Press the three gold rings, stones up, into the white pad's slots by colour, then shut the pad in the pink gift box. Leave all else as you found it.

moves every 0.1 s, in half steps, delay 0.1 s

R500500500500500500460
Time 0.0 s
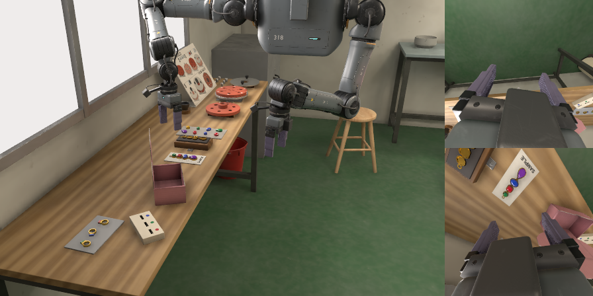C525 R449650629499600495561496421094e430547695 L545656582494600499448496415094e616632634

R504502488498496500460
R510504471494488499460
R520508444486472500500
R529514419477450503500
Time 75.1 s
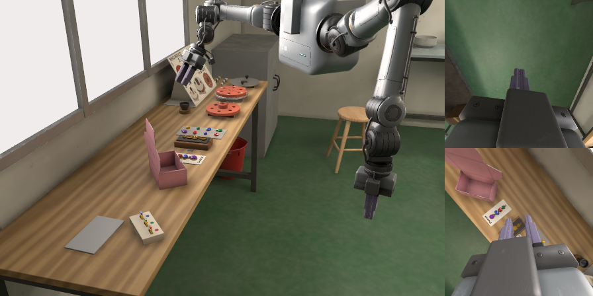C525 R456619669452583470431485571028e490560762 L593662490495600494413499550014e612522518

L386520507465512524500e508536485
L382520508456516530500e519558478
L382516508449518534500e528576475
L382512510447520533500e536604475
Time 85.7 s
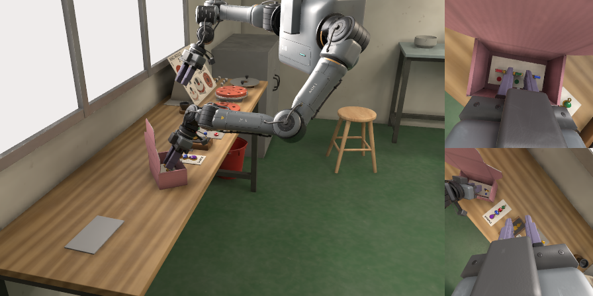C525 R456619669453583470431486571028e490560762 L447676599449584481466500594026e554626567

L503428494
L513422480
L526422459
L534426442
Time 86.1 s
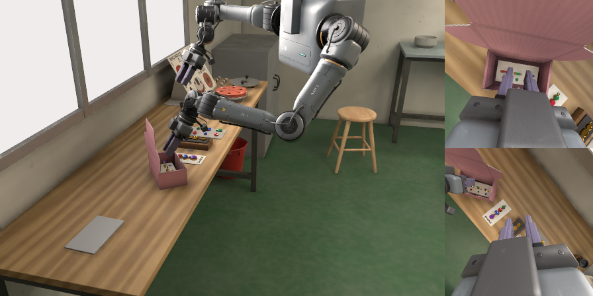C525 R456619669453583470431485571028e490560762 L449660596448584482466500594029e557630570

L540434431
L537446434
L527462451
L516478472
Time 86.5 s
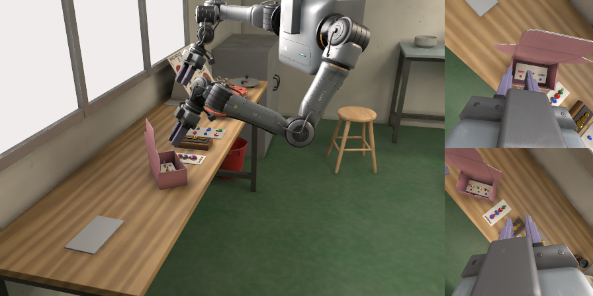C525 R456619669453583470431486571028e490560762 L457647582448584482466499594029e564635577

hold
L500498498
hold
hold
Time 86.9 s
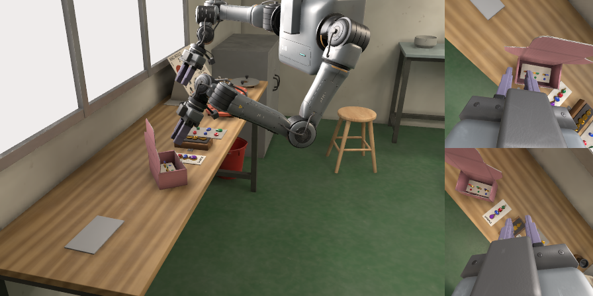C525 R456619669453583470431485571028e490560762 L459645580449584482466500594029e564636578

L498498502
L492490503499504504500
L477478507497510510500
L462462511494516517500e477480461
L453448518491522521500e471470446
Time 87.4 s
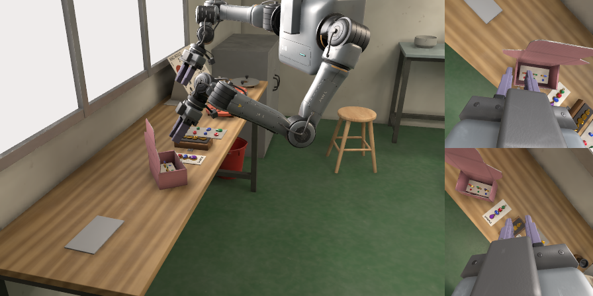C525 R456619669453583470431485571028e490560762 L455642581443581483471500596029e561633574

L448440523489528525500e474464436
L450440528489534525500e474456426
L456442528489540523500e473444418
L466448528487544518500e477430412
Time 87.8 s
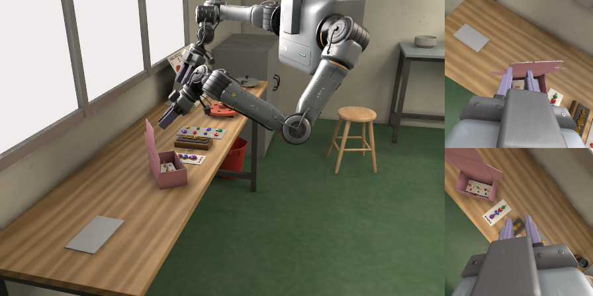C525 R456619669453583470431486571028e490560762 L444629586427568491493505600029e555623558

L479462519486544512500e484420407
L495478505489544505500e490412406
L510492487490542497500e500408409
L524502469491536491500e511404415
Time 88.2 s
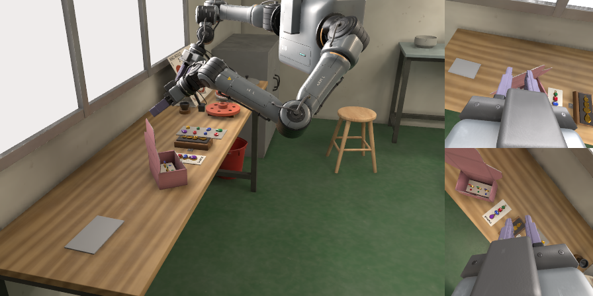C525 R456619669453583470431486571028e490560762 L441622589422562510524515596029e553605538

L537508450494530485500e521400422
L547512436497524479500e529406431
L554512427499516476500e536418442
L556510427503510476500e539428453
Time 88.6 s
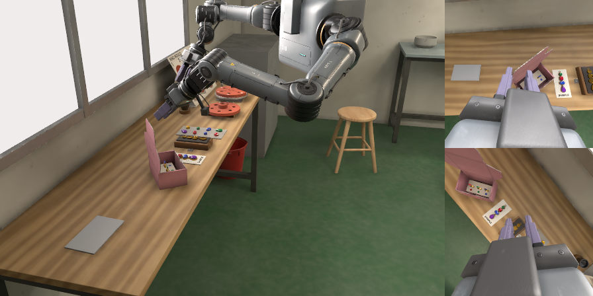C525 R456619669453583470431486571028e490560762 L449623577434572522545514588029e559585523

L556506431505506478500e540436461
L551502438505504480500e534446470
L543500451506500485500e529456478
L531500466506500489500e524472485
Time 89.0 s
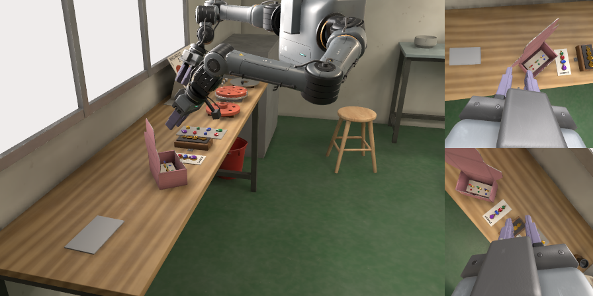C525 R456619669453583470431486571028e490560762 L461624563447580527550504587029e567572515

L519498480503500492500e511486493
L507498491e502494498
hold
hold
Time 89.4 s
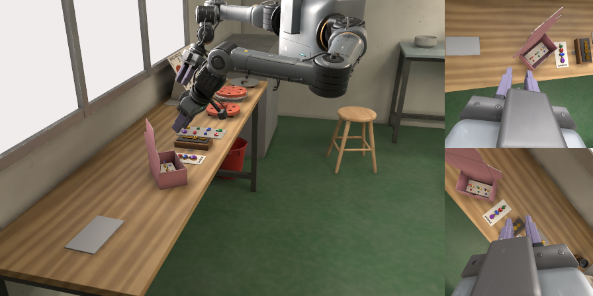C525 R456619669452583470431485571028e490560762 L465624559450582529550500587029e569571514

R490502487498494498500 L487506510502512502500
R476506469499488496500 L471510522503526504500
R459508448497478494500 L449514536507542507500
R445512432493466491500 L434518544511556510500
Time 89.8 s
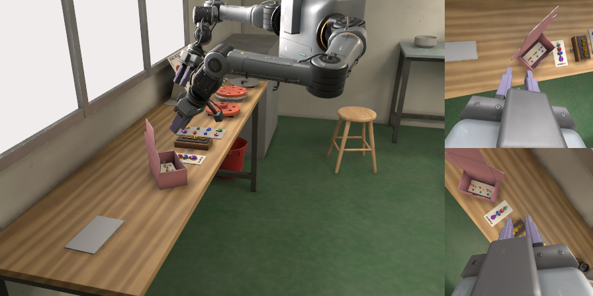C525 R453620664457584467426488566028e488561759 L460626562453580537561499579029e562572518

R439514425491462491500 L431522549513562510500
R440514423489460492500 L435520550513562510500e388472582
R443520426493458493500 L449516536509548509500e403462578
R445528428499454494500 L465510518505530507500
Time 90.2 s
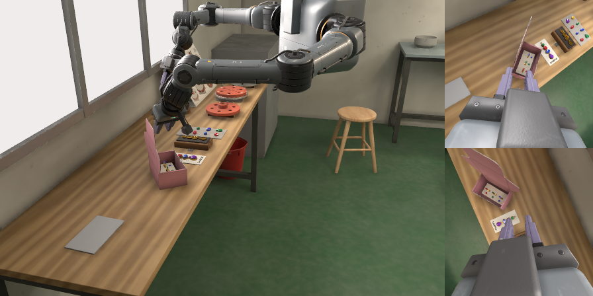C525 R440624648475584452409497542028e481564749 L446630573471573562590499543029e539567534

R455546429508446497500e455498401 L485510506502514502500
R462562434518438498500 L496506501
R466564441522436501500 L500502498500500500500
R469564447524440501500e473484337
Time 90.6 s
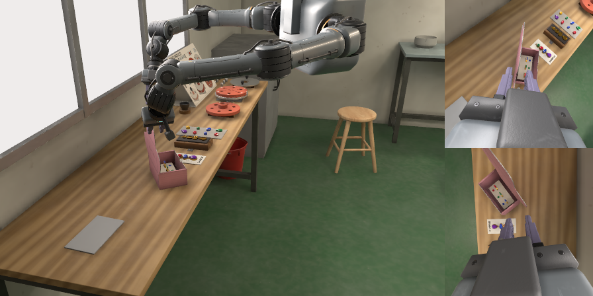C525 R430635633499589454400498500028e471564721 L443632575476571566594500534029e535566539

R473554462520452501500e488482349
R477538473514464502500
R487524488508480503500
R494510497
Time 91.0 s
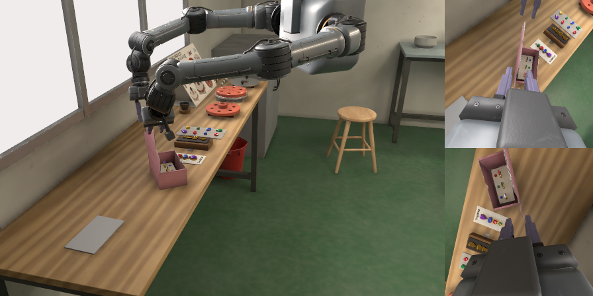C525 R425645624512594467406500466028e471562695 L443632575476571566594500534029e535566539

R498504502
hold
hold
hold
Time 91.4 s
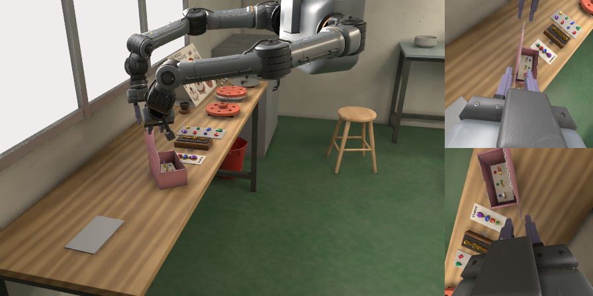C525 R425646624512594468406500465028e471562695 L443632575476571566594500534029e535566539

hold
hold
R500506498 L497506504
R501512496 L497510510
R503522494 L494518517
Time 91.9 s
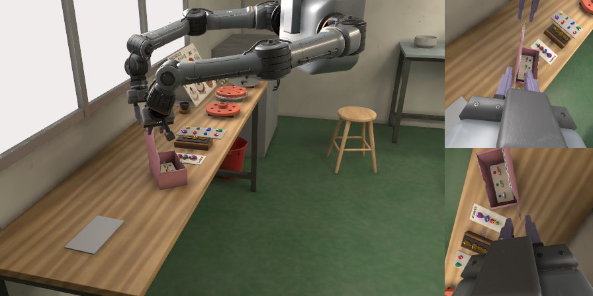C525 R425647624512594468406500466028e471563695 L443633576476571566594500534029e534567540

R503528490500498498494 L491524523500498500494
R504532488 L491528525
R504532488 L493526523
R505528491 L493522521
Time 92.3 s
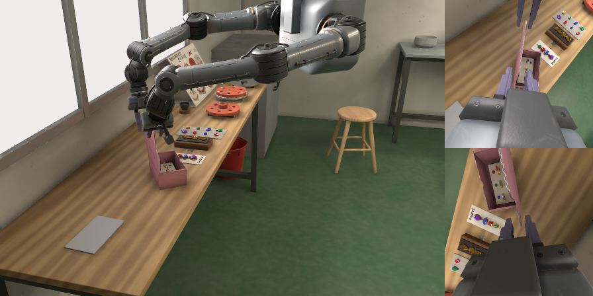C525 R425654622513594468406501465026e472567690 L441639581475571566594500535029e532570543

R503522494 L493520519
R501518494502500500494 L494514513500500502494
R501512494 L495508509
R501504496500500502494 L497504504500500500494
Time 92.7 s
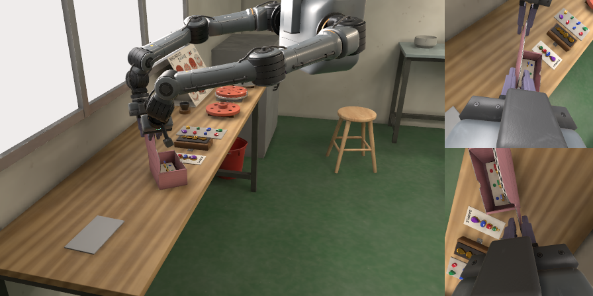C525 R426658620513594469406501465016e473569687 L439642584475571566594501535017e531572545

hold
R500500502500500500497 L500500500500500500497
L500500498
R500500500500500500497 L500500498500500500497
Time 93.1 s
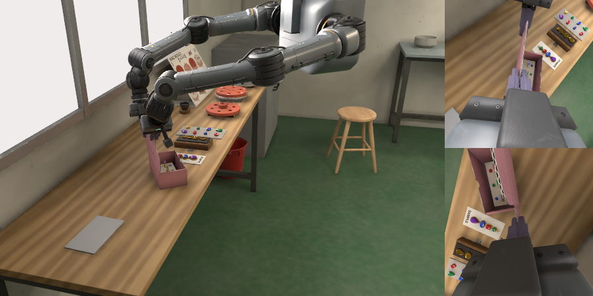C525 R426658620512594468406500465003e473569688 L439642584475571566594500535006e531572545

hold
hold
L502500500500500500504
R500500500
hold
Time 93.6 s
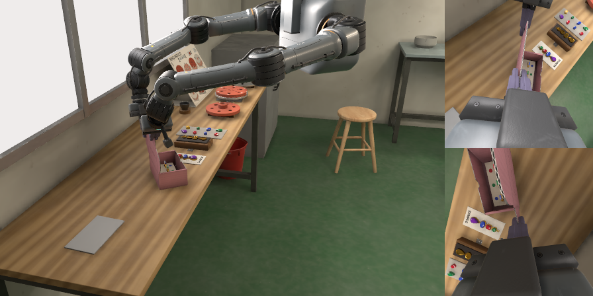C525 R426658620512594468406500465001e473569688 L439642584475571566594500535006e531573545

hold
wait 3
L502502500496500512500
L506504501491500525500
L512506504484500542500e577548426
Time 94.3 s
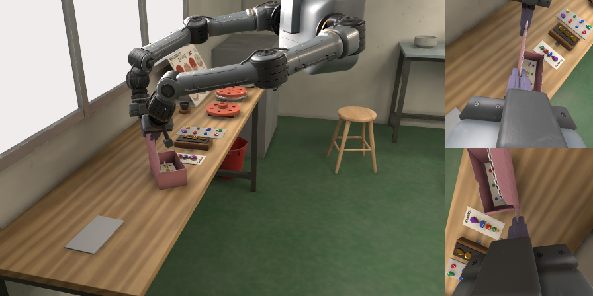C525 R426658621512594469406500465001e473569688 L440642584469571563593510535006e536575539

L514508504480500558500e593562424
L516510504477500566500
L516510504477500568500
L513512506477500570500
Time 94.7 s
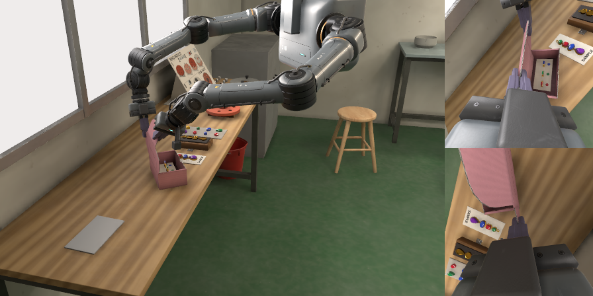C525 R426658621512594469406500465001e473569688 L442643585438559552577557528006e556586525

L513514506477500570500
L511516506477500570500
L509516505477500568500
L508516503478500560500
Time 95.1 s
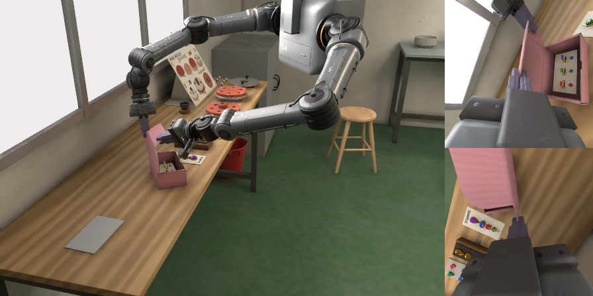C525 R426658621512594469406500465001e473569688 L445646586414528543537592514006e568600524

L504514503481500550500e507544525
L502506502
L500500502503500496500
L496494499513500465500
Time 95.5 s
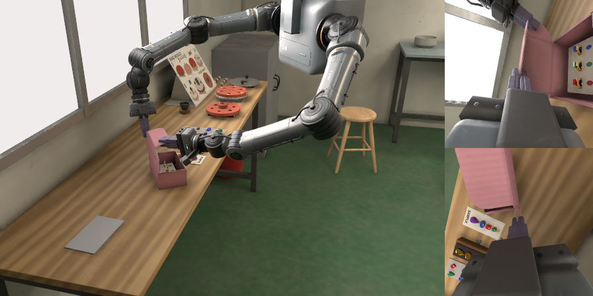C525 R426658621512594469406500465001e473569688 L445647586410514542519598508006e569604527

L494490499519502446500
L492488499522502438500
L494490499522500438500
L496492499519500452500
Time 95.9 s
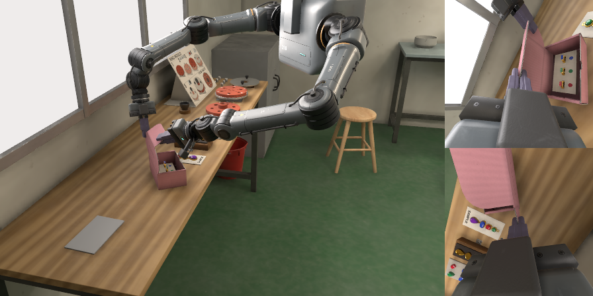C525 R426658621512594468406500465001e473569688 L444645586423544547558578522006e564593523

L498494500512500467522
L500498502506500483500
hold
hold
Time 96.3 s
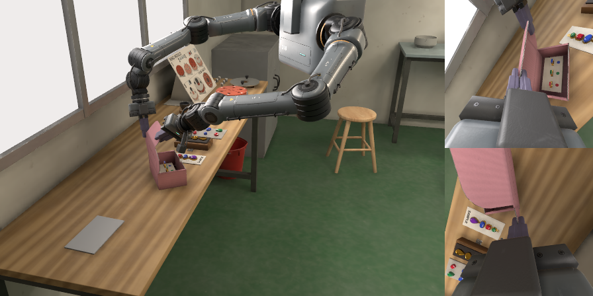C525 R426658620512594468406500465001e473569688 L444644586431553549570567526017e560590524

L500500500
hold
hold
hold
L507494495
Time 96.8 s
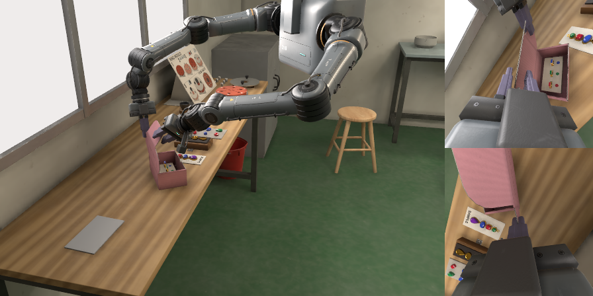C525 R426658620512594468406500465001e473569688 L444644586431552550569567526028e560590524

L516488488
L527480477500500498500e525478477
L535476468499500492500
L527480461497498477500
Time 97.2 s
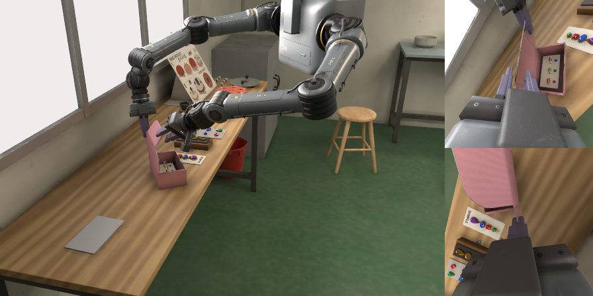C525 R426658621512594468406500465001e473569688 L449640581432554549571565526028e565586520

L516492458495496461500
L500504456493492447500
L492514457490490436500
L487524464489488434500
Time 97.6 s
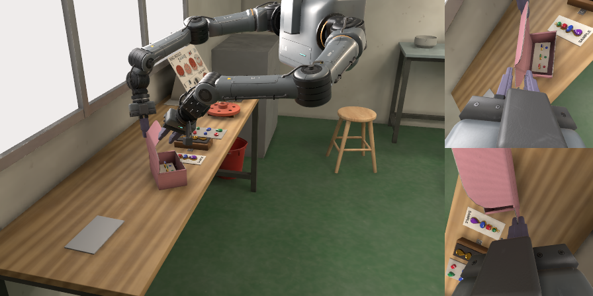C525 R426658620512594468406500465001e473569688 L450641571454578543589536528028e554576523

L486532472488488438500e374440594
L484538482489490450500e387452608
L479540489489490462494e403474620
L486542502493494477500e434502598
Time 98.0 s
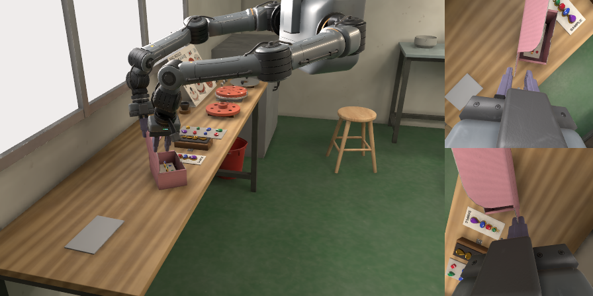C525 R426658620512594468406500465001e473569688 L447649567485593534594503534028e530567546

L488536511495498491500
L495536509496500497494
L495532509
L497526508500500500497
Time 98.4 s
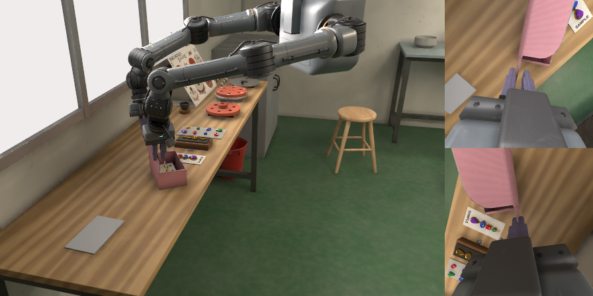C525 R426658620512594468406500465001e473569688 L445656569488594532594500535017e525571556

L499516506500500500494
L498508502500500502495
L500502500500500502497
L500500500500500500497
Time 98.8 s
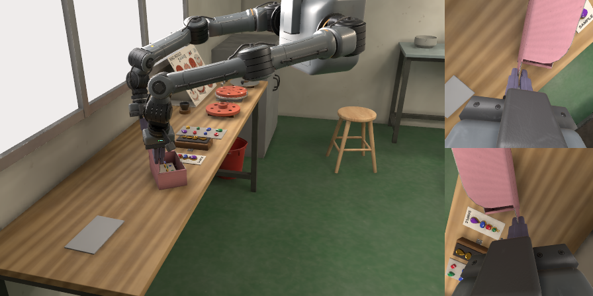C525 R426658620512594468406500465001e473569688 L445658569488594532594500535006e525572556

hold
L500500502500500500497
hold
hold
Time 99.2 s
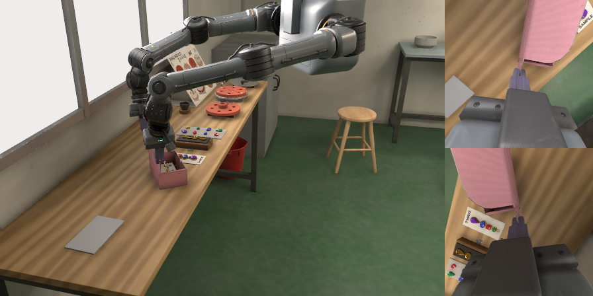C525 R426658621512594468406500465001e473569688 L445658569488594532594500535001e525572556

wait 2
R502500500500510500500 L502502502500490500500
R506500501500524500500 L506502503500476500500
R512500502500538500500 L509502505500462500500
R516500502500550500500 L511502508500450500500
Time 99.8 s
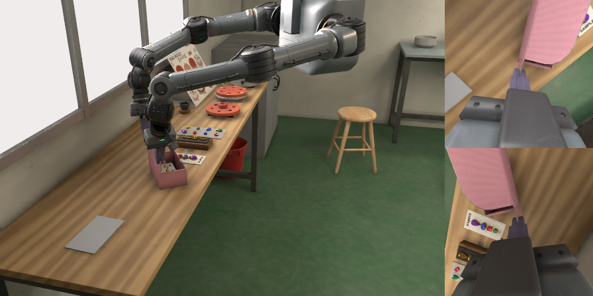C525 R427658621508594467403500477001e471571696 L446658570484594530589500546001e529574548

R518500500500558500500e497514556 L513500512502442500500
R516502498498560498500e498512542 L512500514502440500500
R517502496498560498500 L510500513500440500500
R515500494500560500500 L508502515502440500500
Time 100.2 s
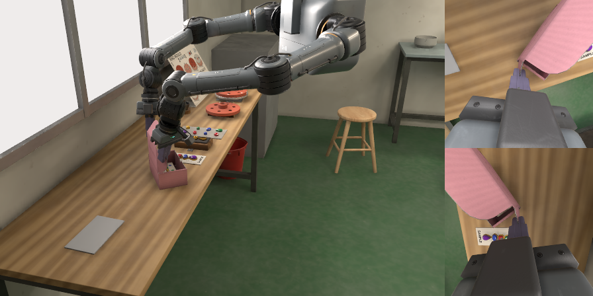C525 R430658621493594467402500520001e471574706 L448658572473594520561500580001e537579539

R515500492500560500500 L506502515502440500500e511514493
R515502492500560500500 L504502515500440500500
R513502490500558498500 L502502516500440500500
R512502489500558498500 L502502518502442500500
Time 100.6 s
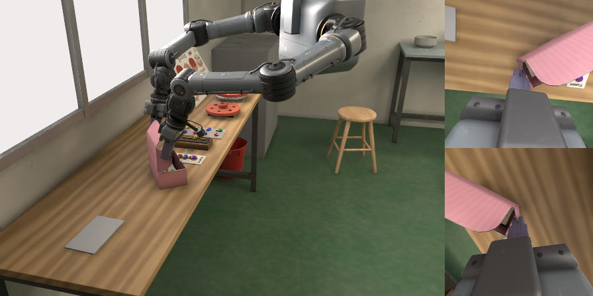C525 R433658619478594474422499562001e472577705 L450658575466594506518500598001e538582540

R510502487500560500500 L500502516500442500500
R510502487500558500500 L500502516500442500500
R508502489500548500500e505502460 L498502514500450502500
R507502493497538504500 L501504510499462506500
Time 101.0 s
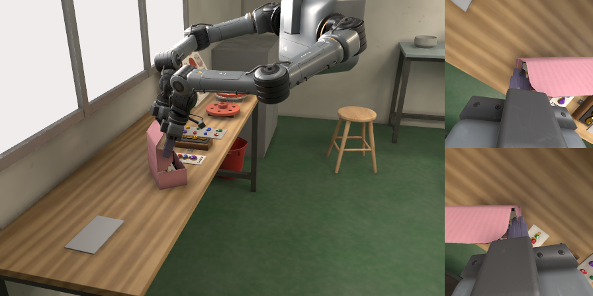C525 R435658617469594485456500590001e473580696 L450658579467594491474500597001e533585546

R510508497494522513500 L505508509496478516500
R516512504491508525500 L513512506490492527500
R521516507487502535500 L519516507485498536500e540522461
R521520507485500540500 L519520509484500542500e542520459
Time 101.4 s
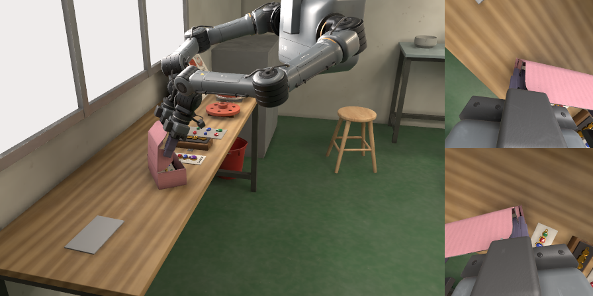C525 R438660616453587485470500595001e473583701 L451660581455587481460499592001e538589543

R519522507484498542500 L519522509484500544500e540514461
R518522504484498542500 L519524509484500544500e524496471
R518522504485500540500e494482497 L517524508484502542500e497470492
R516522504485500536500 L513524508485502538500e470458512
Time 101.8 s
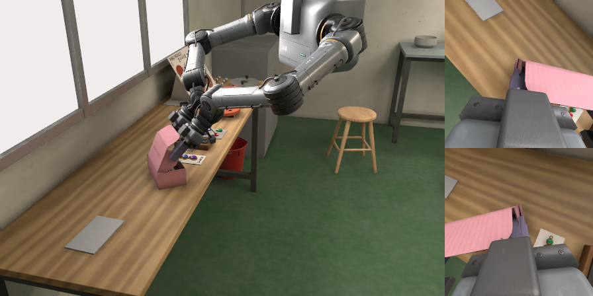C525 R442664618428564475469502595001e473584706 L455664582429564471460497592001e543588537

R508516501490500529500 L510520503488500531500e462466527
R504510501493498521500 L506514501491500521519e466478530
R502506500497498510500 L502508498495502509500
R500502500500500502500
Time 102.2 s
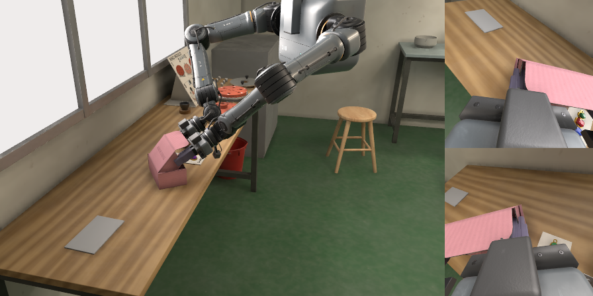C525 R444668618416546470468503595001e473579696 L457668583417545467461496592001e536582542

hold
R500500500 L498500500500500500500
hold
hold
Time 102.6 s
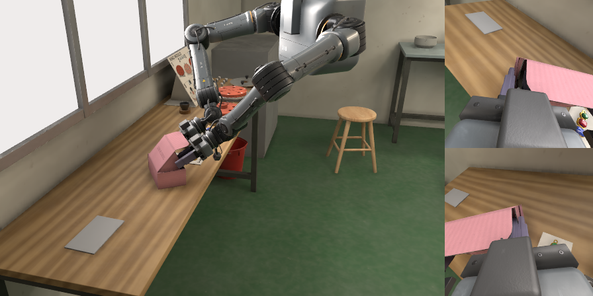C525 R444668619416546471469503595001e473579696 L457668583417545467461496592020e536582542

hold
L508494503
L519490507
L533484506
L542476500500502498494
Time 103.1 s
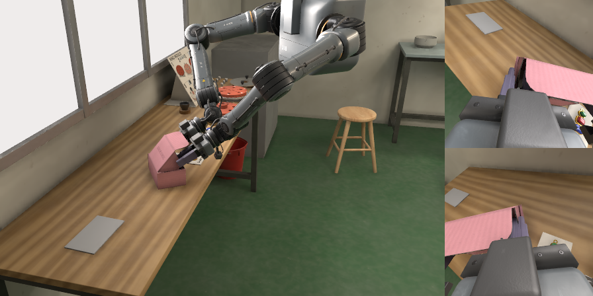C525 R444668619416546471469503595001e473579697 L460666584417545467462496592020e536581541

L547468480499508492500
L547460464498516484500
L535444466497530475500e573438421
L517430482496542469494e583440426
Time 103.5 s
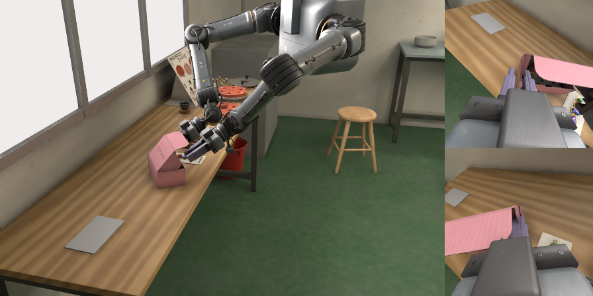C525 R444668619416546471469503595001e473579696 L470658579419553475470500595014e547570527

L492428515498550467495e552438457
L476438545500554468497
L460460571500554472497
L450484586503552478500
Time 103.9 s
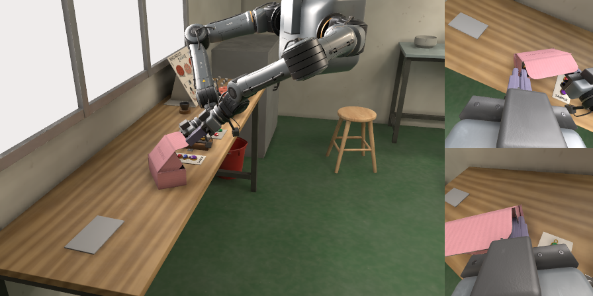C525 R444668618416546471469503595001e473579696 L468644584429570503509504599000e551558523

L450508586504542486500e444492545
L458526573503528492500
L471534549501514496500
L486536526
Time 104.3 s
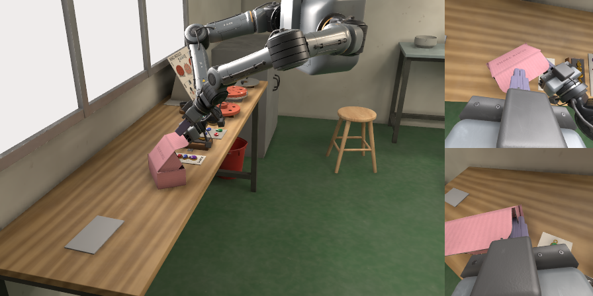C525 R444668619416546471469503595001e473579696 L458647601440576523536500593000e540559533

L495526509
R500500500500500500519 L500514502
hold
R500500500
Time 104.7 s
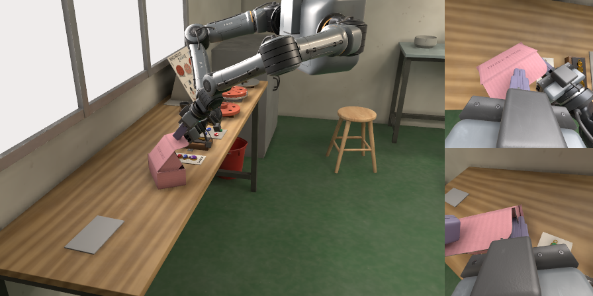C525 R444668619416546471469503595001e473579697 L457652604440577523537500593000e539562534

hold
hold
hold
hold
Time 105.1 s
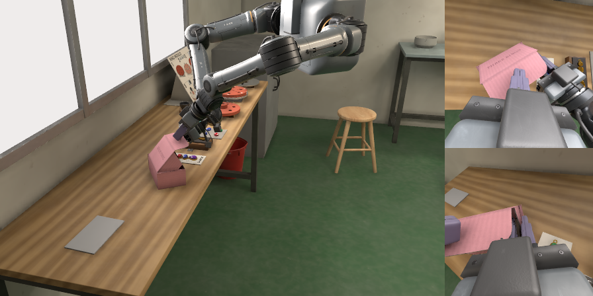C525 R444668619416546471469503595020e473579697 L457652603440577523536500593000e539562534

hold
R510496503
R519488509
R528482518
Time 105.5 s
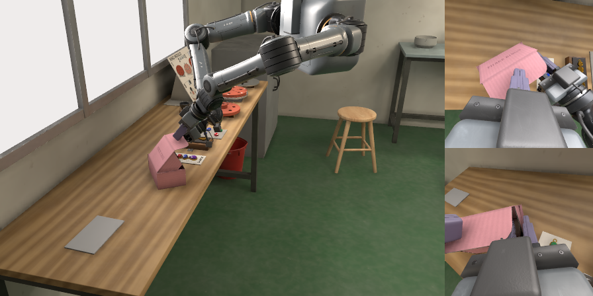C525 R446666619416546471469503595020e473579698 L457652603440577523536500593000e539562534

R528476530502498500494
R510476546511490495500
R486478557522480487500
R461484547535464480500e494438588
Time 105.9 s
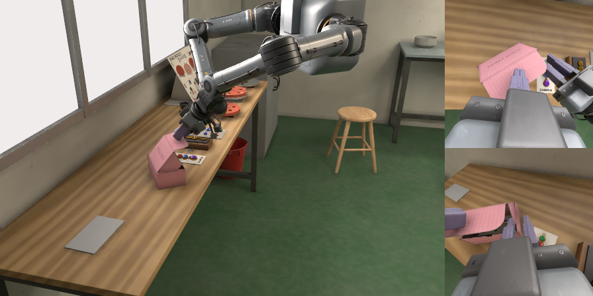C525 R448661629421552468461497592020e471571708 L457652603440577523536500593000e539562534

R446488525544450476500e504456591
R441492504544440474495e505464565
R441494490540434473500e502472533
R442498478534428474497
